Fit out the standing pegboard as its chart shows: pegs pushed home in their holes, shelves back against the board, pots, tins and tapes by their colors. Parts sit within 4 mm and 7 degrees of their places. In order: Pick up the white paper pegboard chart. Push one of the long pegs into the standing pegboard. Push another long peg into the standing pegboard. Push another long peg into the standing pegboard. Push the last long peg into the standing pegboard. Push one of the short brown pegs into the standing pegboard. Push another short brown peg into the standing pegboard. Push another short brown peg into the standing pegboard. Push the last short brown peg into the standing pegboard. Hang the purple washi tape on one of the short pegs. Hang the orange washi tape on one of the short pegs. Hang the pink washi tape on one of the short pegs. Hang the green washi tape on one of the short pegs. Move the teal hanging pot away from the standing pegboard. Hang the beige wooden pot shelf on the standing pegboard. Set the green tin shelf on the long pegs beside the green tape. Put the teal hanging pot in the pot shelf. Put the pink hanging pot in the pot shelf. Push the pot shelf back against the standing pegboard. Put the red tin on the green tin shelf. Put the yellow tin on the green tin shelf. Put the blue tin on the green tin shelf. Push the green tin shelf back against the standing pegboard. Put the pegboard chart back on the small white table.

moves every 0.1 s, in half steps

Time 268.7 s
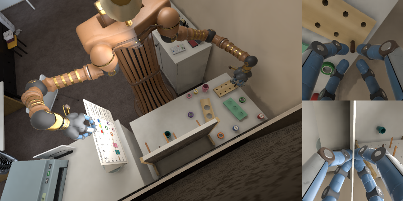C564 R382696302519598510593485467003t500490678i512500678m500512678r489500678e299669360 L639820427500600500481500598028t500524679i524500679m500476679r476500679e583762514

L501546503e493512495
L501538503t500497500i497500500m500502500r503500500
L499522502t500495500i494500500m500504500r506500500
Lt500495500m500504500
Lt500495500i494500499m500505500r506500499
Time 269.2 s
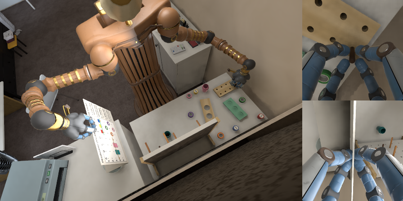C564 R383696302519598510593485467003t500490678i512500678m500512678r489500678e299669360 L639828427500600500481500598021t500520679i520500679m500479679r480500679e581764513

Lt500495500i494500499m500505500r506500499
Lt500495500i494500500m500505500r505500500
Lt500495500i495500500m500505500r505500500
Lt500495500i497500500m500505500r505500500
Li500500499m500501499r500500499
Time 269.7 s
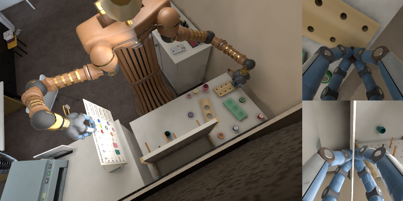C564 R383696302519598510593485467003t500490678i512500678m500512678r489500678e299669360 L639828427500600500481500598009t500513680i514500680m500484680r486500680e581764513

Lt500497498i493500497m500505497r506500497
Lt500496496i491500495m500507495r508500495
hold
Li493500496r507500496
Lt500496498m500506497
hold
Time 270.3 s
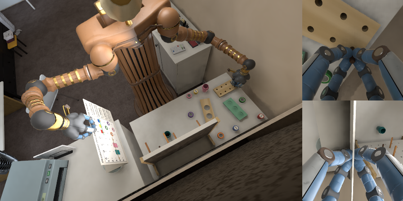C564 R383696302519598510593485467003t500490678i512500678m500512678r489500678e299669360 L639828427500600500481500598008t500513679i513500679m500485679r486500679e581764513

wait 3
L499496502
L499482502
L499466502
L498456499
L491456496500502500500
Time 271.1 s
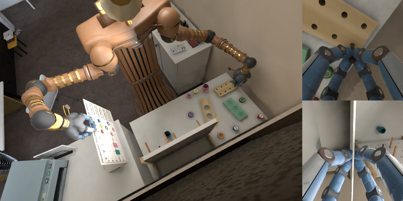C564 R383696302519598510593485467003t500490678i512500678m500512678r489500678e299669360 L639822427500600500481500598008t500513679i513500679m500485679r486500679e582762514

L471462482499508497500
L447468466499514497500e503498497
L426478453500516496500e503502493
L416484447498516495500e511490494
L412488445497514497500e518480492
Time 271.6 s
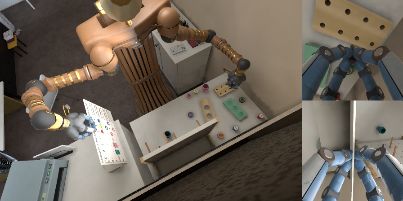C564 R382696302519598510593485467003t500490678i512500678m500512678r489500678e299670360 L624814417504600499493502600008t500513679i513500679m500485679r486500679e583761514

L412488445497514497500e518484483
L412490445497514497500e526474478
L412492445497514497500e526478472
L412494445497514497500e515500463
L410494446496512494500e510512454
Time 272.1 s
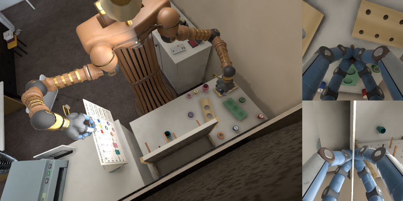C564 R382696302519598510593485467003t500490678i512500678m500512678r489500678e299669360 L600812401509600496506504600008t500513679i513500679m500485679r486500679e589757507

L411494447496512494500
L411494447496514494500
L411492447494512493500e520494439
L411492447494512493500e531476433
L411494447494514493500i493498496e523488427
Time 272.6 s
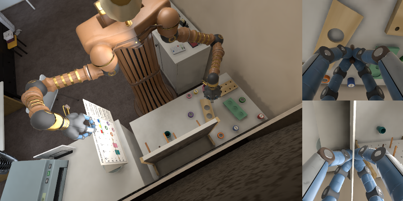C564 R382696302519598510593485467003t500490678i512500678m500512678r489500678e299669360 L576810386515598491518507598008t500513679i513500679m500485679r486500679e594756492

L411494447494514493500e508508417
L411494449495512491500e515492409
L411494449493512491500e519474400
L411494449491512490500e507486397
L411492449491514490500e502482389
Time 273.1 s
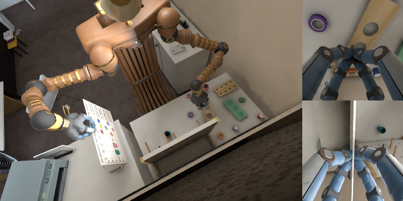C564 R382696302519598510593485467003t500490678i512500678m500512678r489500678e299669360 L551809371523596483530510595008t500513678i513500679m500485679r486500679e597754466

L411494449491514490500e499472381
L413494450489512489500e485484384
L411494449489512489500e468504388
L411496449488514487500e457510388
L413496450489514485500e448508388
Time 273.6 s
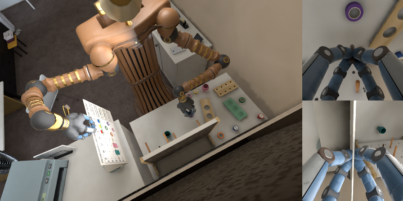C564 R382696302519598510593485467003t500490678i512500678m500512678r489500678e299669360 L527807355531591471543513589008t500513678i513500679m500485679r486500679e591752433

L413496450487514484500e443504391
L411498449485514483500e437502395
L411500449483514482500e430500396
L413500448482514482500e424496400
L414502446482514482500t500497498i493499497r507498496e419494407
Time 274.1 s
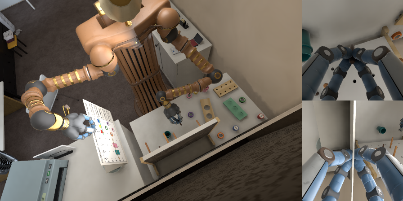C564 R382697302519598510593485467003t500490678i512500678m500512678r489500678e299669360 L503807340541580456556516581008t500512678i513500679m500485679r486500679e572752404

L414504446480516479500
L417506445477516476500
L419510444476516475500
L421514440474516474500e401486430
L424520437471518471500e396486436
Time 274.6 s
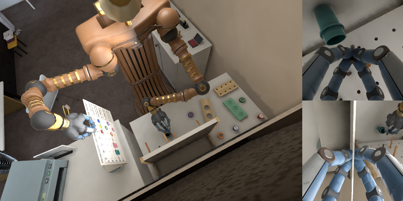C564 R382696302519598510593485467003t500490678i512500678m500512678r489500678e299669360 L480809322549558435570517569008t500513678i513500679m500485679r486500679e547750383

L429524435467518469500e398504454
L438530434465520469500e402514469
L452536433466520467500e405512474
L469536433464518466500e412510482
L482534437467518469500e424514491
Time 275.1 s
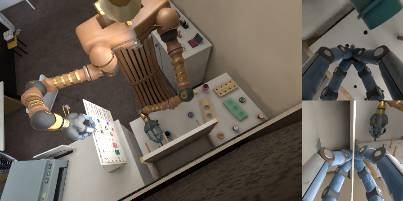C564 R382696302519598510593485467003t500490678i512500678m500512678r489500678e299669360 L464816303549518415585512552008t500513678i513500679m500485679r486500679e519752374

L496522451475514477500e453512498
L506510470484510485500e483516506
L510504487492506493500e500512506
Le503506503
hold
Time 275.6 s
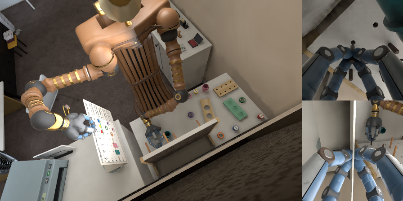C564 R382696302519598510593485467003t500490678i512500678m500512678r489500678e299669360 L463819295544499410590507544008t500513678i513500679m500485679r486500679e513755374

hold
hold
hold
L503496503
Lt500498499m499507497r507500497
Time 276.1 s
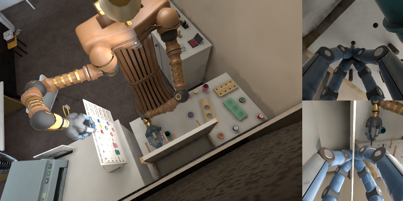C564 R382696302519598510593485467003t500490678i512500678m500512678r489500678e299669360 L463819295544500410590507544008t500513678i513500679m500485679r486500679e514755374

L503498503
hold
L501498503
hold
L502498501
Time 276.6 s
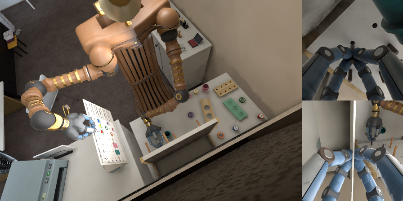C564 R382696302519598510593485467003t500490678i512500678m500512678r489500678e299669360 L464819295544500410590507544008t500513678i513500679m500485679r486500679e514755374

L505500498499498497500e500510506
L509502495e501516509
L507502494e503512508
L507498494e502508505
L507498494e503506503
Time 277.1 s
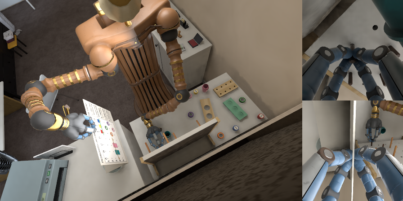C564 R382696302519598510593485467003t500490678i512500678m500512678r489500678e299669360 L465819292545499411589506545008t500513678i513500679m500485679r486500679e515758376

L507498492e503506503
L506498491
L506498491
L505498493
L505496493
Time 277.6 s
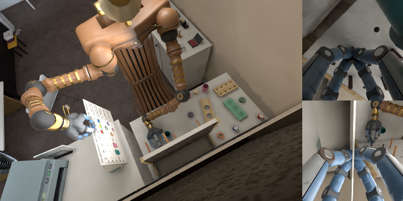C564 R382696302519598510593485467003t500490678i512500678m501512678r489500678e299669360 L467819290545499411589506545008t500513678i513500679m500485679r486500679e516758376

L505496493
L507498492
L507498492
L506498491
L505498493
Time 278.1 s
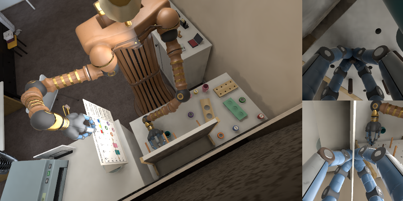C564 R382696302519598510593485467003t500490678i512500678m500512678r489500678e299669360 L468819287545499410589506544008t500513679i513499679m500486679r486500679e516758376

hold
Li493501496
hold
hold
Lt500498499i495501498m501503498r505500497
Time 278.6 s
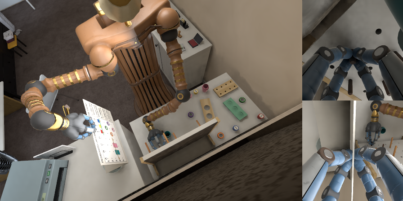C564 R382696302519598510593485467003t500490678i512500678m500512678r489500678e299669360 L468819287545499410589506544008t500513679i513499679m499486679r486500679e516758376

Lt500499500i499500500m500501500r501500500
Lt500501500i501500500m500499500r499500500
Lt500501500m500499500r499500500
Lt500502499i502500499m500498499r498500499
Lt500503500i502500500m500497500r497500500
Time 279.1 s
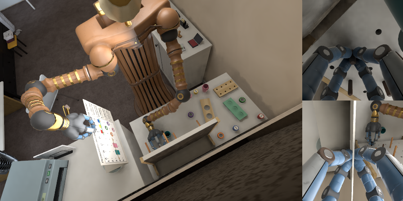C564 R382696302519598510593485467003t500490678i512500678m500512678r489500678e299669360 L468819286545499411589506544012t500515679i515499679m499484678r484500679e516758376

Lt500507500i508500500m500493500r493500500
Lt500508500i509500500m500493500r492500500
Li507501500
Lr497500500
hold
hold
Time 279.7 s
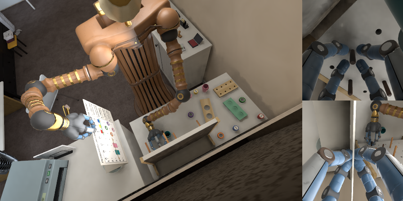C564 R382696302519598510593485467003t500490678i512500678m500512678r489500678e299669360 L468819286545499410589506544027t500524679i524500679m499477678r476500679e516758376

L499498508
L490498524
L482496540i501500500m501499501r499500500
L477496551502500501500
L478488554509498506500t500504501i504500500m500495501r496500500e516520515
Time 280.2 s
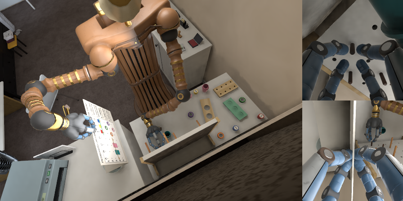C564 R382696302519598510593485467003t500490678i512500678m500512678r489500678e299669360 L464819295544501410590506544029t500524679i525500679m500476679r476500679e516759377

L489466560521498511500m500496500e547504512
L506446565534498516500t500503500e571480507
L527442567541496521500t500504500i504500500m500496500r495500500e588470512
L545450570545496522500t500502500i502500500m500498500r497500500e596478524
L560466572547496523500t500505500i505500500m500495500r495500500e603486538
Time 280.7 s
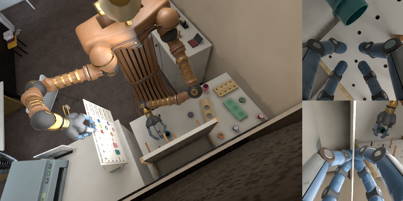C564 R382696302519598510593485467003t500490678i512500678m500512678r489500678e299669360 L470808314542540419588505548040t500530679i529500679m500470679r470500679e537755381

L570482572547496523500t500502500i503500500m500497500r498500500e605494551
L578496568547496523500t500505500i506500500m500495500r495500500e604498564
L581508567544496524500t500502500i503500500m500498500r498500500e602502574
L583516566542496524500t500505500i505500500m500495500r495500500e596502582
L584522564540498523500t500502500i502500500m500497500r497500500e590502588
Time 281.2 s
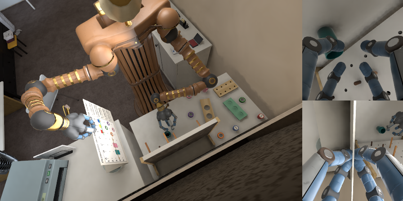C564 R382696302519598510593485467003t500490678i512500678m500512678r489500678e299669360 L490811332531577444586503552051t500536679i536500679m500465679r465500679e566755400

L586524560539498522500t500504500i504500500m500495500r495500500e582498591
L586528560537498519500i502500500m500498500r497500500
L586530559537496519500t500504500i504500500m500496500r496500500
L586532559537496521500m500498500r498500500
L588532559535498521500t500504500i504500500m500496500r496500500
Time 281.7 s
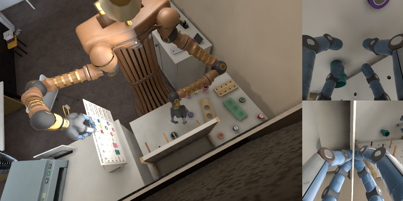C564 R382696302519598510593485467003t500490678i512500678m500512678r489500678e299669360 L513820349515596474584502554061t500540679i540500679m500460679r460500679e586754425

L589532558535498521500t500502500r498500500
L587532557535498521500t500503500i503500500m500496500r497500500e537484573
L581532555532498517500m500498500r498500500e531484562
L566530544521498511500e520492551
L544526531510498506500e511498537
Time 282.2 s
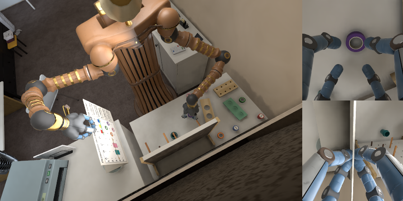C564 R382696302519598510593485467003t500490678i512500678m500512678r489500678e299670360 L532828363500600499583500555067t500544679i543500679m500457679r457500679e595751446

L521514517
L508504507
hold
hold
L501520503
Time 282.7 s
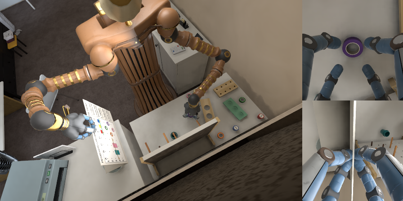C564 R382696302519598510593485467003t500490678i512500678m501512678r489500678e299670360 L534830364500600500583500555067t500544679i543500679m500457679r457500679e596751448

L503540503
L501546503
L501538503500500500500t500496500i497500500m500504500r503500500
L501522503t500494500i494500500m500506500r505500500
Lt500494500r505500500
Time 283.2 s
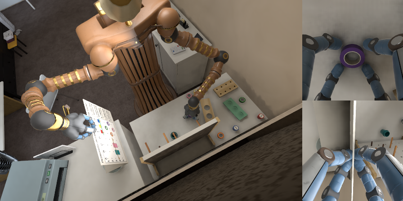C564 R382696302519598510593485467003t500490678i512500678m501512678r489500678e299669360 L534839365500600500583500555059t500539679i540500679m500460679r460500679e594755449

Lt500494500i494500500m500506500r505500500
Lt500494500i494500500m500506500r505500500
L501502503t500494500i494500500m500506500r505500500
Lt500494500i494500500m500506500r505500500
Lt500494500i494500500m500506500r505500500
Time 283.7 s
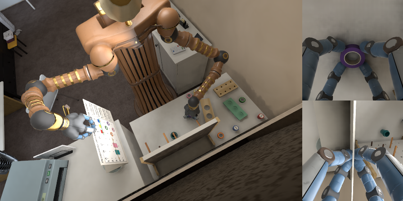C564 R382696302519598510593485467003t500490678i512500678m501512678r489500678e299669360 L534839365500600500583500555046t500532680i533500680m500466680r466500679e594755449

Lt500500499i499500499m500501499r505500500
Lt500496498i495500498m500505498r504500499
Lt500493496i491500495m500510495r508500496
L500502504t500490496i486500494m500514494r511500494
L500498504t500490496i486500494m500514494
